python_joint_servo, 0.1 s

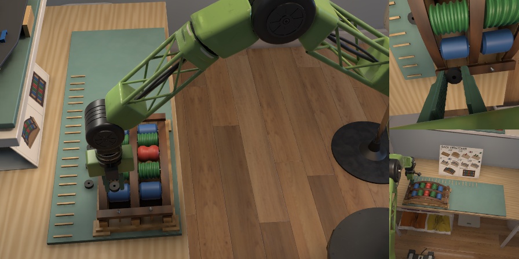R joints -18 50 83 0 47 -91, 942 278 914, 0 0 -100, -95 -33 0, 26. Torso joints 648. Base. Camera 646 1050 2001, 8 -68 -73, -99 -13 1
arm.servo_j([-0.306, 0.871, 1.456, -0.004, 0.813, -1.593])
arm.gripper.move(0.026)
torso.move(0.648)
base.move(0.000, 0.000, 0.000)

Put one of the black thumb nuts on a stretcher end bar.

arm.servo_j([-0.317, 0.845, 1.515, -0.003, 0.779, -1.905])
arm.gripper.move(0.015)
